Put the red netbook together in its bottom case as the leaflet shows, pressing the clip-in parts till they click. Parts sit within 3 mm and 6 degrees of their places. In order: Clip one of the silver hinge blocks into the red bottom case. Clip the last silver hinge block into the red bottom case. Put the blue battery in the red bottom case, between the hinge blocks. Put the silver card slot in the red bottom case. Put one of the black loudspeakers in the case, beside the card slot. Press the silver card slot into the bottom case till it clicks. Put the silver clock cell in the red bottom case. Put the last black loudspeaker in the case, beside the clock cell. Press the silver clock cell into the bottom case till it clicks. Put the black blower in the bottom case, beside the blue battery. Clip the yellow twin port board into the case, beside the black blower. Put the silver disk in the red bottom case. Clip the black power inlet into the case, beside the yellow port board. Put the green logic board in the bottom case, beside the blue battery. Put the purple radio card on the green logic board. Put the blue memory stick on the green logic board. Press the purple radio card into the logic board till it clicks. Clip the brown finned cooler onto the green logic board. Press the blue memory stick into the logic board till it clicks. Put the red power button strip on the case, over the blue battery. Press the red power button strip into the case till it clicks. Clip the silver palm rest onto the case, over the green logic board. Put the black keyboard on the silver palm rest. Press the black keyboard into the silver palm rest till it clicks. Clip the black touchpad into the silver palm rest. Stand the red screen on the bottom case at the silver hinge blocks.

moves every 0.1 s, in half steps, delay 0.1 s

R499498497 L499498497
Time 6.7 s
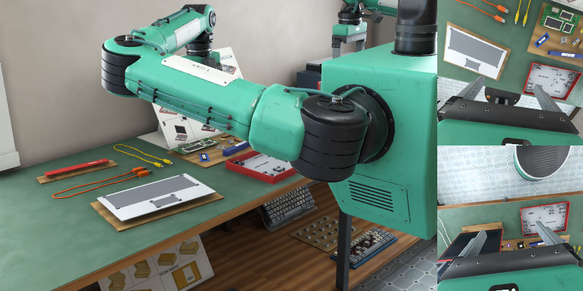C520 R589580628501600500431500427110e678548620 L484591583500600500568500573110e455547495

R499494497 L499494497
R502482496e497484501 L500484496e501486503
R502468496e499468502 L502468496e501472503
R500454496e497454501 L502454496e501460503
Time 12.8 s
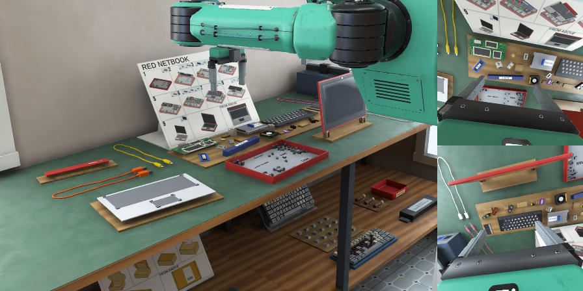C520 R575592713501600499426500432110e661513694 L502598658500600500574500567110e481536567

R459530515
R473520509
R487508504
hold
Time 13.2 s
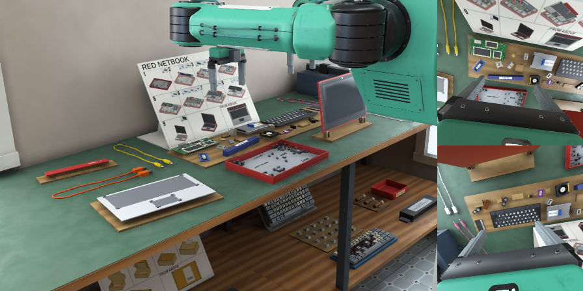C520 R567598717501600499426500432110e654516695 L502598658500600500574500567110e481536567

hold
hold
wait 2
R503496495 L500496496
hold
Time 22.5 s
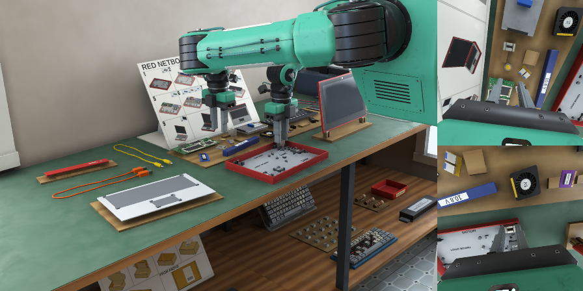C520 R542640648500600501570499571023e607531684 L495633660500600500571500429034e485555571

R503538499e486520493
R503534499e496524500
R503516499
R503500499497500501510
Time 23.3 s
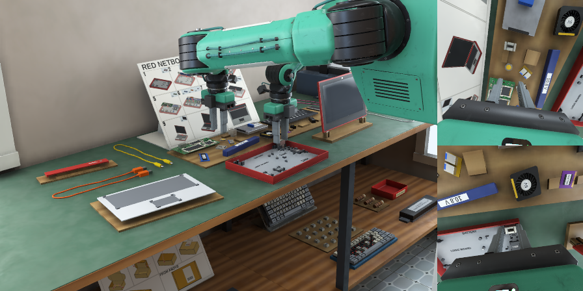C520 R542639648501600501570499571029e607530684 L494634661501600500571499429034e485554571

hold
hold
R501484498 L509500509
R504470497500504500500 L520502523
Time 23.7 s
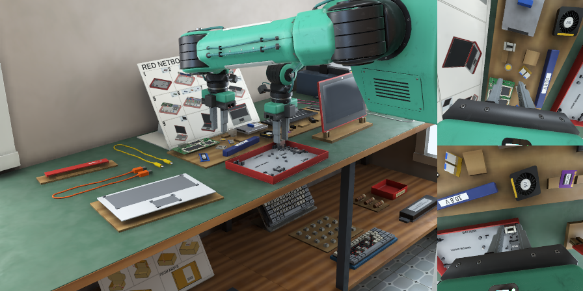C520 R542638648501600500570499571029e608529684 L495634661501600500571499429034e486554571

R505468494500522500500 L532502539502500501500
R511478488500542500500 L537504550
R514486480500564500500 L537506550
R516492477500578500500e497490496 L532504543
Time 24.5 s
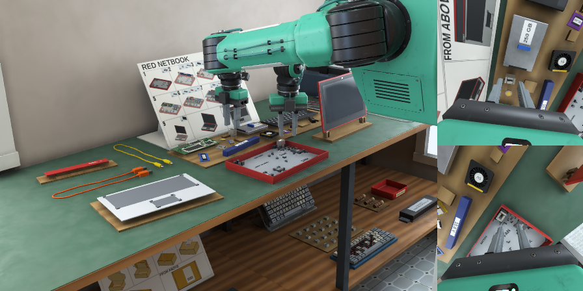C520 R547633641500600500599500488029e608523684 L505636677500600501572500430034e500558585

R510500485500548500500
R507498490500532500500
R504498493500516500500
hold
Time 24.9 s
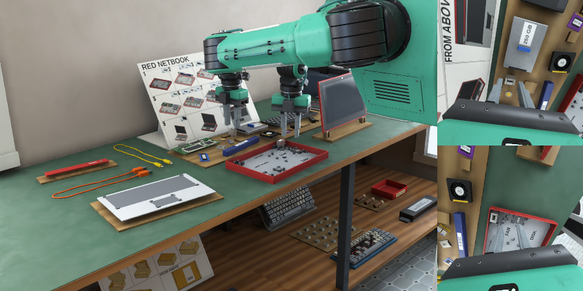C520 R548633639499600500593501463029e608523684 L505636677500600501572500430034e500558586

hold
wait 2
L502506496
L502514496
L501516498
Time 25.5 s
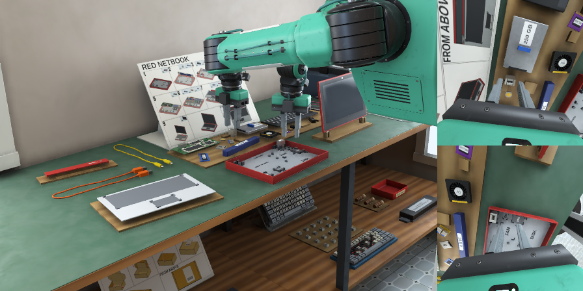C520 R548633639499600500593501463029e608523684 L505637677500600501572500430034e500558585

L499512497
L502506496
hold
hold
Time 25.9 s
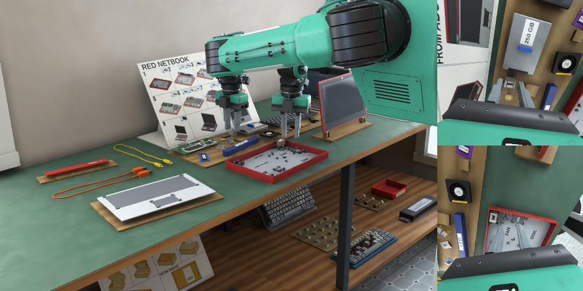C520 R548633639499600500593501463029e608523684 L505640677500600501572500430034e500560586

L499498497500500500480
hold
hold
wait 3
L502480496e501484507
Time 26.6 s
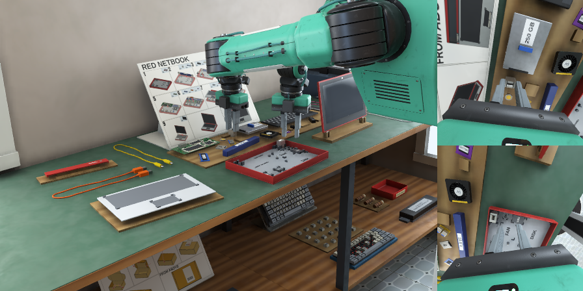C520 R548633639499600500593501463029e608523684 L505640677500600501572500430023e501560586

L502460496e495476502
L501442489500494500500e485472495
L503442477498486499500e476474481
L499460448498468499500e455478457
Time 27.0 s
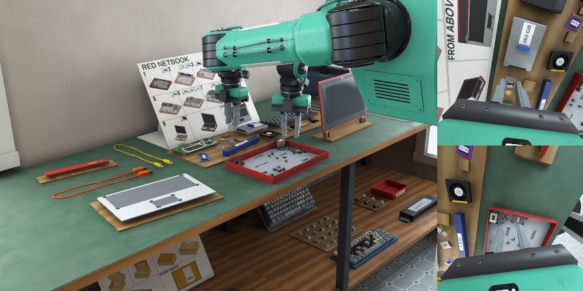C520 R548633639499600500593501463029e608523684 L505631675500600501574500432023e496554583

L499486419500448500500e438488437
R501498498 L499502401500436500500
L500508394499432497500
L500512394499432497500
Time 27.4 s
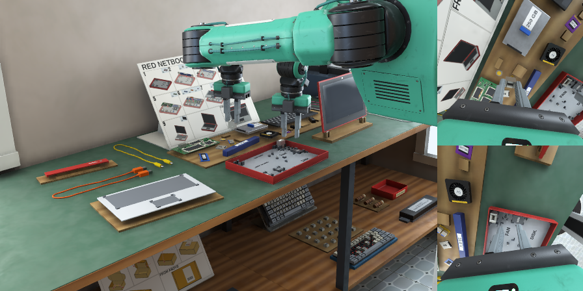C520 R548633639499600500593501463029e608523684 L505628658500600501594501466023e482552567

R498500499 L498512394498432499500
R483500503500504500500 L500510394498432499500e459500421
R463502506501510498500 L501512393498432499500
R436504510501516498500 L500512394498432499500
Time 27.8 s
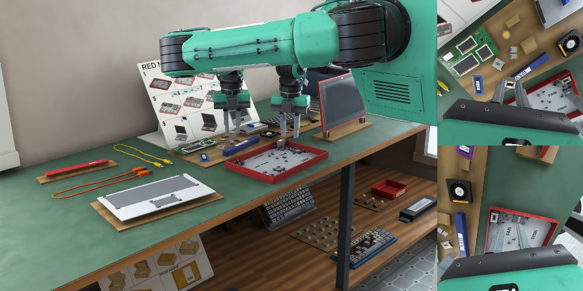C520 R545633640500600500592500461029e606524683 L505630636500600501599500516023e472552548

R415504513500520500500 L499512396498432499500
R404506516500522500500 L500510408498440499500
R402504517501524498500 L501508422498450499500
R412504514501522498500 L501506445498462499500
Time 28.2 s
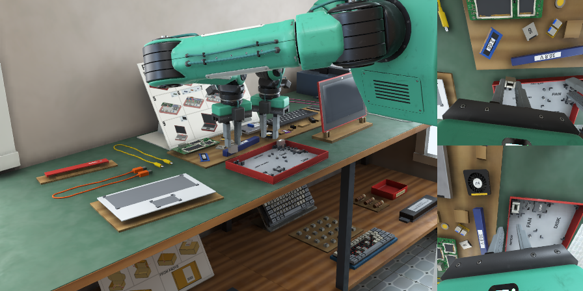C520 R527634643501600500585499447029e595531676 L504633615500600501581499559023e468554531

R427504512502518501500 L501502462499474502500
R447504511501512503500 L503500481499488502500
R467500508501508503500
R485498503
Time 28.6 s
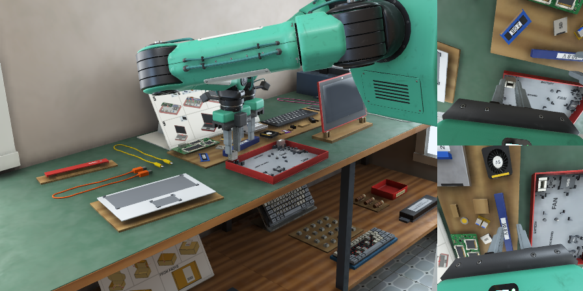C520 R513635645502600500578499438029e589535671 L504634608500600500570500571023e467555526

L503496499500500500500
R503498499500500500500 L503496499
hold
hold
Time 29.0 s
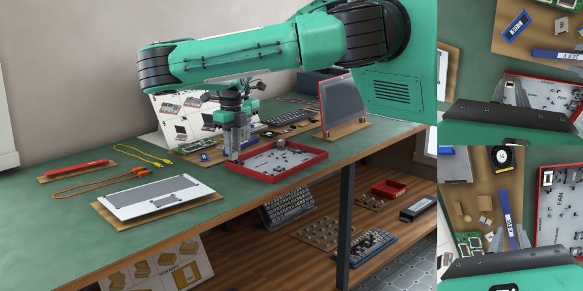C520 R511635645502600500577499437029e588536670 L504634608500600500570500571023e467555526

hold
R504498502 L504498502
R505500503
hold
hold
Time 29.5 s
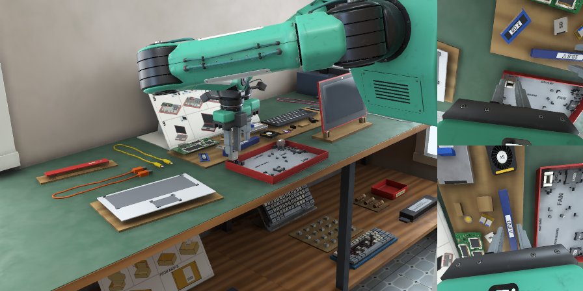C520 R511635646502600500577499437029e588536670 L504634609500600500570500571023e467555526

hold
L504506502e500500504
L505512503503500499500e502504505
L505514503e501504503
L503512499e502504505
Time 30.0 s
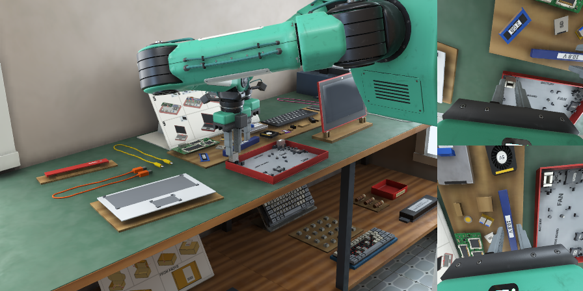C520 R511635646502600500577499437029e588536670 L505636609501600501570499571023e467555527

L503512499e503510504
L503514499
R502498501
hold
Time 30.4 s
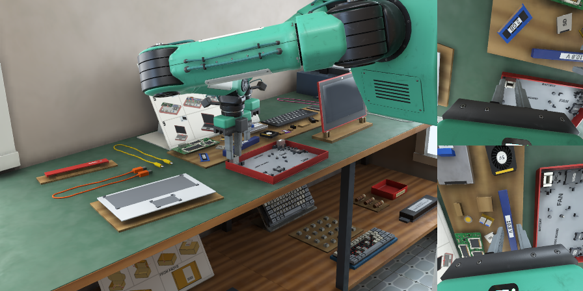C520 R511635646502600500577499437029e588536670 L505638609501600501570499571023e468556527

L502498501
hold
hold
R503502499 L502510501
R501506498501502503500 L502522501
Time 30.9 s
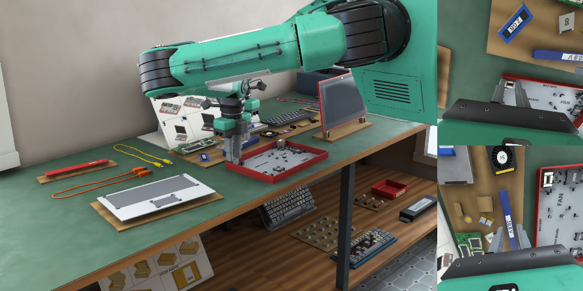C520 R511636646502600500577499437029e588536670 L505640609501600501570499571023e468557527

R501510498 L503530499
R500512500 L501540498
R497512501 L501542498
R497512501 L501538498
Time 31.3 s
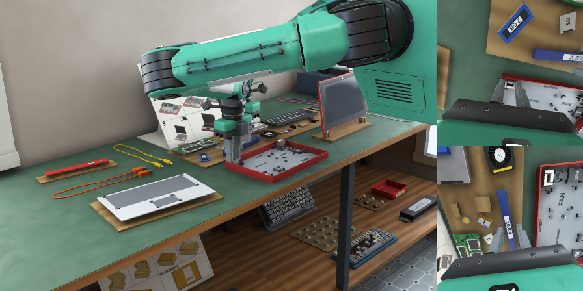C520 R511638645500600501577500436029e587538670 L505640609499600501570500571023e468558528

R499510502 L501520498
R499506502 L501502498
L503498499
R504496497500500500483 L503498499503502499510
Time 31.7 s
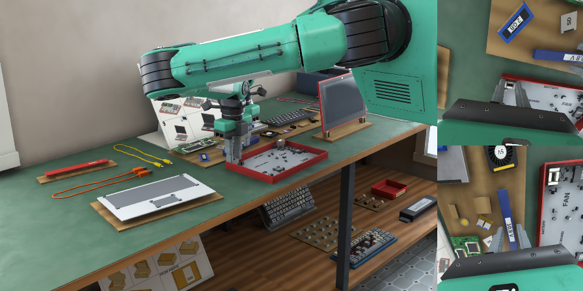C520 R510640646501600501577500436029e587539670 L504640609500600500570500571023e468558528

L504498500503502499506
hold
R502496501
R502496501500500500493 L503500499
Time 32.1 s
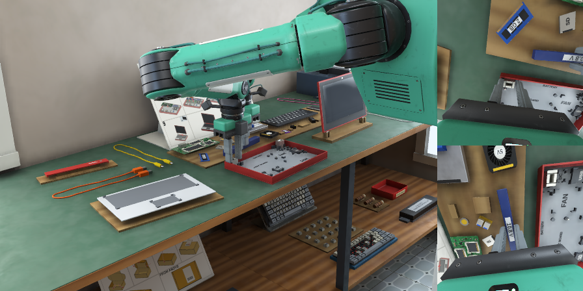C520 R511640645501600501577500436018e587539670 L504640609500600501571499571029e468558527

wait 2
R503498499500500500504
R503494499 L503498499
R503478499 L503484499
R503460499 L499468497500498500500e496478500
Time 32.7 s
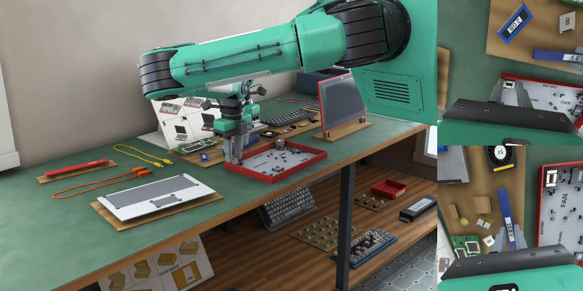C520 R511638645501600501577500436019e588537670 L504639609501600501571499571029e468557527

R503452499499494502500 L483460494500488500500e494474490
R506452496500486500500 L464464486499478502500
R508464493500464500500 L443480480499466502500
R511480488500440500500e505488503 L429496473498458499500
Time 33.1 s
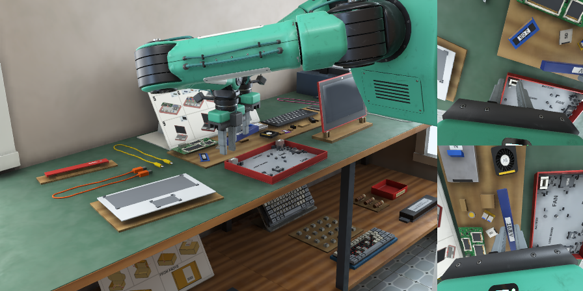C520 R511629645501600500585500447019e589532672 L497632606500600501559499581029e466553521

R512490486499424502500 L429504473498460499500
R514496485499414502500 L441504479500468500500
R518502482499410502500 L458502485499476502500
R517502484502410501500 L473500491499484502500
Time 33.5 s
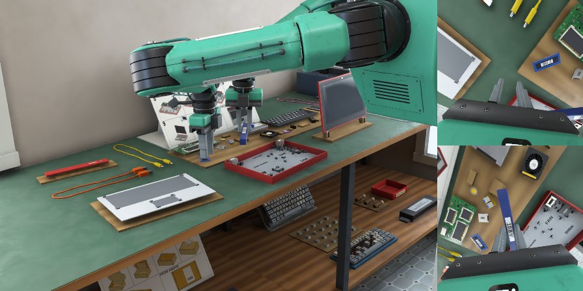C520 R514628641500600500600500506019e591532673 L483634602500600500537500593029e466553513

R515502483502410501500 L488500494500492500500
R516504481499410502500
R516506481499410502500 L503498499
R515506483500410500500
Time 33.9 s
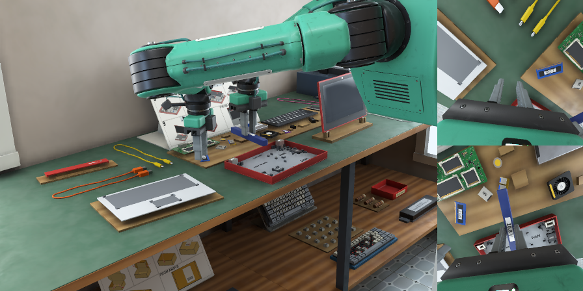C520 R517630638500600500574500567019e592534674 L481634601501600500534500594029e466553512

R515506483500408500500
R515506483500408500500e500510500
R515506483500410500500e498508499
R514504482500410500500e498508499
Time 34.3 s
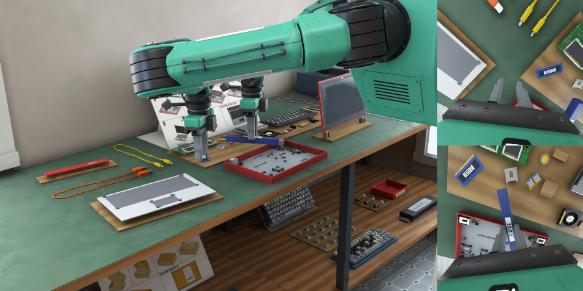C520 R519632634501600500515500599019e592536674 L481634601501600500534500594029e466553512

R514504482499410502500e499506497
R515508483500412500500
R514504485500420500500
R512502486500430500500
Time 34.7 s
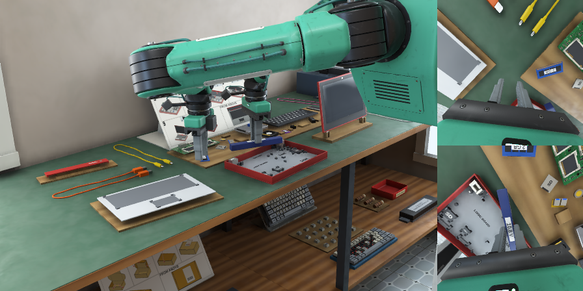C520 R522633631501600501452500588019e592537674 L481634601500600500534500594029e466553512

R510502489500448500500
R508500493500466500500
R505498498500484500500
R503498499
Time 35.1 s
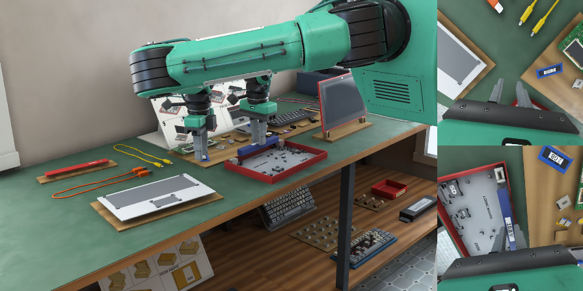C520 R523634629502600501429501571019e592538674 L481634601500600500534500594029e466553512

hold
hold
R500506500501500503500
R498514499
R499516497
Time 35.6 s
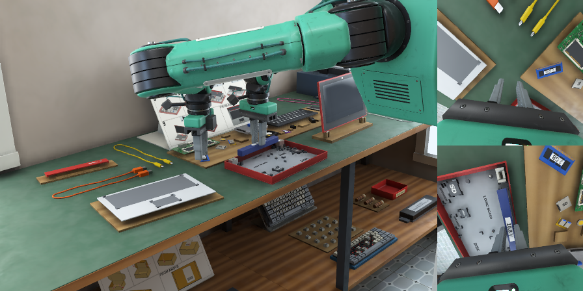C520 R523635629501600501430500571019e591539673 L481634601500600500534500594029e466553512

R503514499
R504514500
R504512502
R503506499
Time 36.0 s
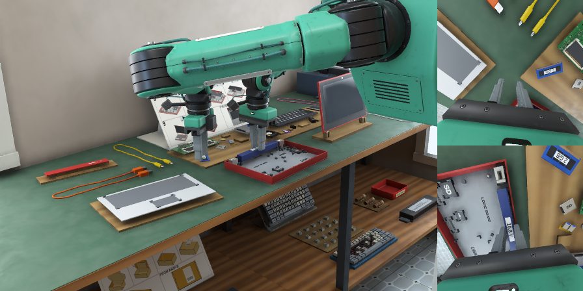C520 R522638629501600501430499571019e591540673 L481634601500600500534500594029e466553512

hold
hold
R502498501500498500510
R502498501500498500506
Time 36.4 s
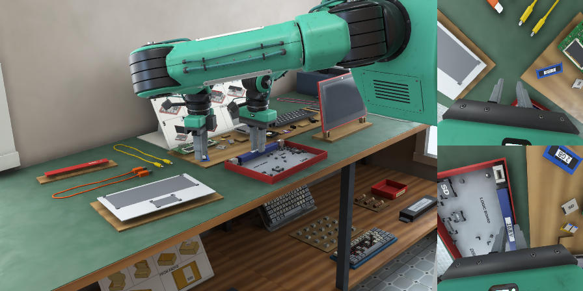C520 R522640629501600501430500571019e591541673 L481634601500600500534500594029e466553512

hold
hold
R503486499
R503468499
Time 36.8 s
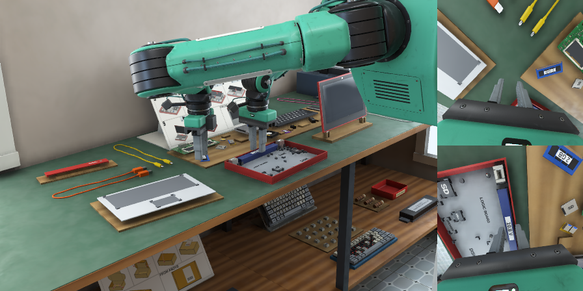C520 R522639629501600501429500570025e591541673 L481634601500600500534500594029e466553512

R512456513500504500521 L504498509499498502508
R528458534500508500500e532466525 L511498526
R543470557499512502500 L519500552500500500500
R555488577500518500500 L525502575
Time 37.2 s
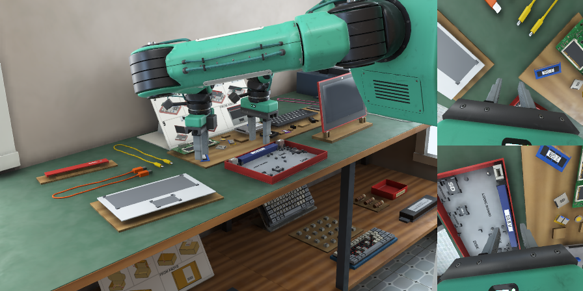C520 R524632632501600501431499572046e594536676 L482634603500600500533500594037e466553515

R561500587500520500500 L530502591e514512592
R563504588500520500500 L532502597e519508599
R563502588500520500500 L532502597502500501500e525508600
R563502588500520500500 L533500595
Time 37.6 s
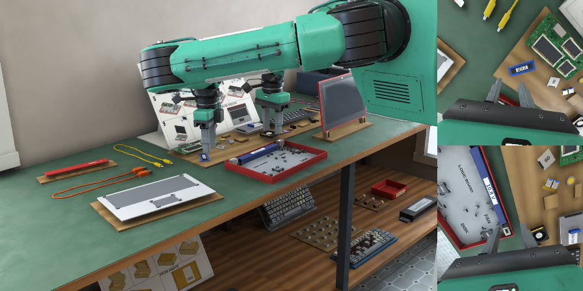C520 R538631652500600501443499582046e614532688 L488635624501600499533500594037e470556539

R561502587500518500500 L531500590
R561502587500518500500 L527502579
R561502587500520500500e572494521 L520502562
R561502587501520498500 L515500541
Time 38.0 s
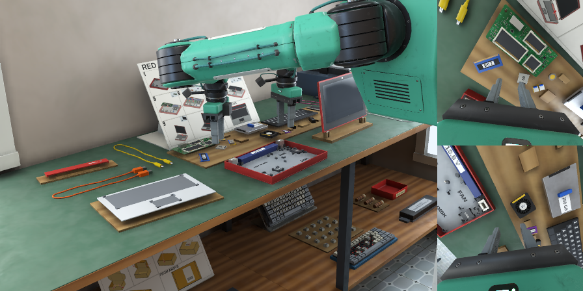C520 R551632672500600500456500590046e631532694 L494636643501600500533500594037e477558555

R559502586503520499500 L509498522
R561502587502520501500 L504498509
R561502587500520500500
R559502586500520500500
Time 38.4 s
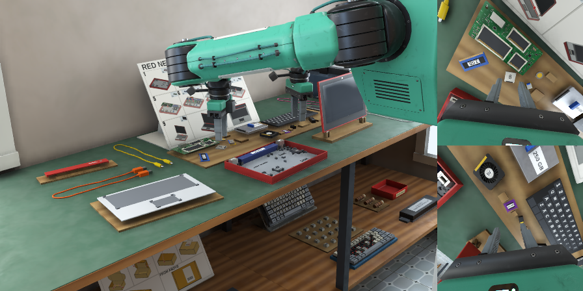C520 R564633691500600501470499595046e647532697 L496636648500600500533500594037e478559558

R556502580502518501500e546502503
R551500571502516501500
R541498557501514498500
R529500540501510498500
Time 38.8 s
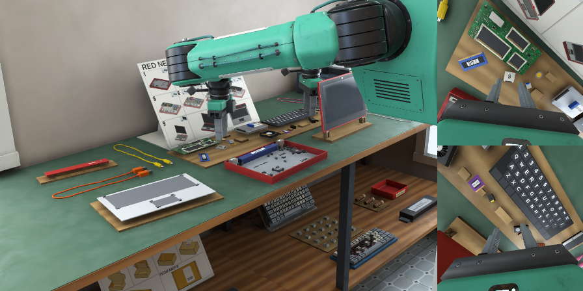C520 R576633708500600501483499598046e657533697 L496636648500600500533500594037e478559558

R516500522
R507498508
hold
hold
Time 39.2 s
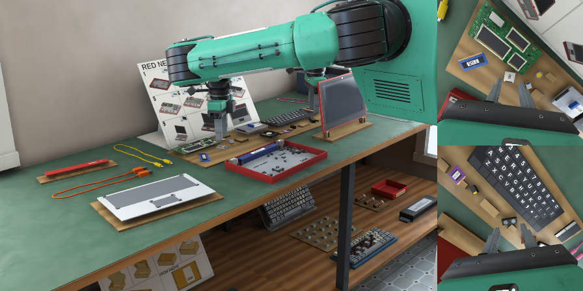C520 R579634713500600501486499599046e659533697 L496636648500600500533500594037e478559558

hold
hold
R499498497 L499498497
R496496496 L498498495
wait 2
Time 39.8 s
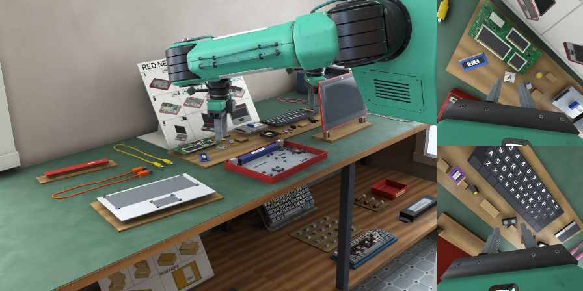C520 R578634712500600501485499599046e658533697 L496636648500600500533500594037e478559558

hold
R504512497500502500500 L499512497
R505524498498502499500 L496526498
R503530499 L496530498502500501500
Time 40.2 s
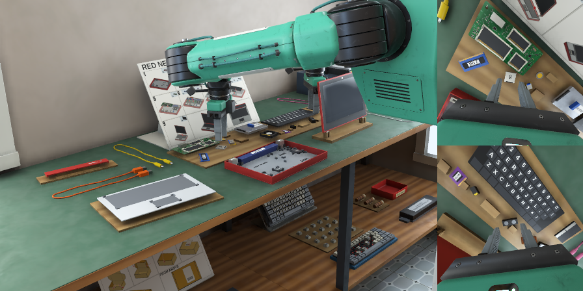C520 R579635712501600501486499599046e658535697 L495638647501600500533500594037e479560558

R501526498 L498526499
R501522498 L499522497e506506510
R502516496 L500516496e505502512
L499506497e504508504
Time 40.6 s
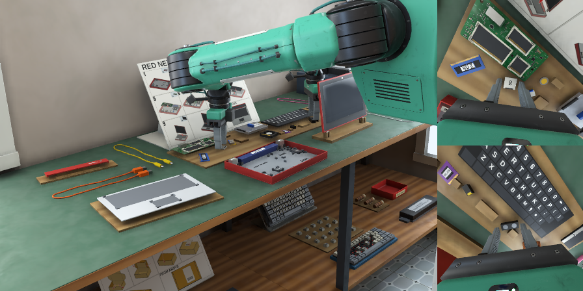C520 R579641712501600500486500599046e656537697 L495644648500600501533499594037e479562559

R501500498 Le504508504
hold
R499498497500500500488 L501500498500500500483
hold
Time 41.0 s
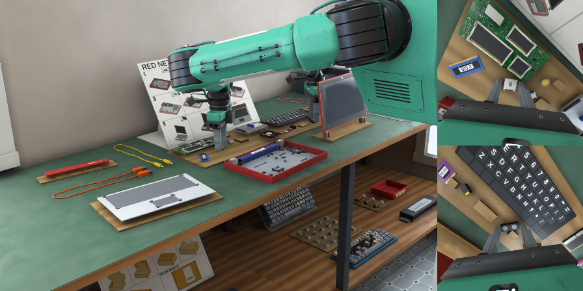C520 R579642712501600500486500599045e656538698 L495644648500600501533499594036e480562559

R501496498
hold
R501498498500500500494
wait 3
L502480496
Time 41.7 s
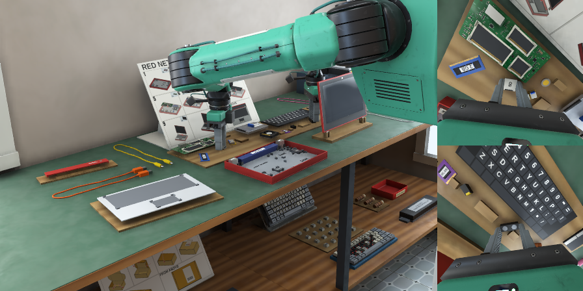C520 R579642712501600500486500599039e656538698 L495644648500600501533499594026e480562559

L502460496
L502444492500506500500
L509442482500516500500
L522458457500540500500
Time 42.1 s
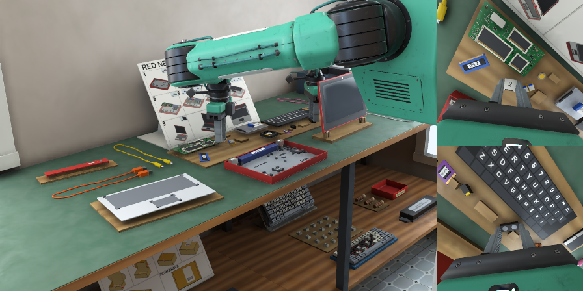C520 R579642712501600500486500599039e656538698 L496634646500600501539499592026e477557556

L536484429498564499500e475482456
L543502414498580499500e475490447
L546508409498588499500e478494446
L547512407498590499500e480492447
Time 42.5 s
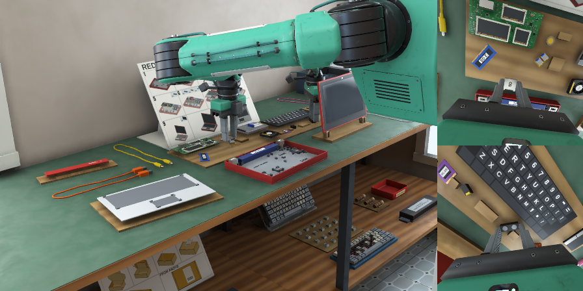C520 R579642712501600500486500599039e656538697 L504633630500600501582500558026e472555545

L546512409500588500500e484496452
L546512409500588500500e486496453
L547512407498588499500e487492455
L546510409498588499500e489492459
